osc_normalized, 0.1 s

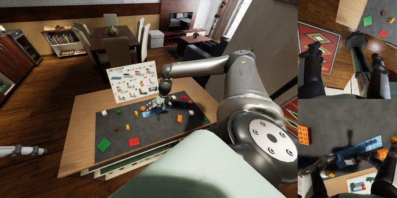R 442 -356 99, 1 2 -100, 51 86 2, 43, tips 0 -31 129, 23 103 129, 0 30 131, -23 103 129. L 351 250 385, 0 -1 -100, 0 -100 1, 126, tips 0 76 145, 23 -74 147, 0 -74 147, -23 -74 147. Base. Head -33 48. Camera 120 -44 693, 56 -36 -74, -54 -84 0

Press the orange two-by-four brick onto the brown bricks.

[-0.122, -0.106, -0.020, 0.003, -0.002, -0.093, 0.31, 0.000, 0.000, 0.000, 0.000, 0.000, 0.000, 0.000, 0.000, 0.000, 0.000, 0.000, 0.000, 0.000, 0.000, 0.000, 0.000, 0.000, 0.000, -1.00, 0.000, 0.000, 0.000, 0.000, 0.000, 0.000, 0.000, 0.000, 0.000, 0.000, 0.000, 0.000, 0.000, 0.000, 0.000, 0.000, 0.000]
